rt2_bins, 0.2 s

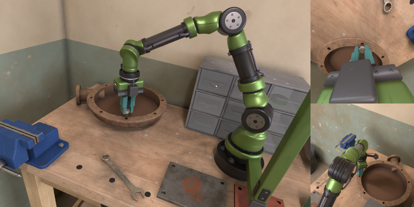R 439 59 131, 0 0 -100, 65 76 0, 18. Camera 176 658 542, 22 -84 -50, -94 -33 13

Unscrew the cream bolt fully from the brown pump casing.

0 128 128 128 128 128 129 177
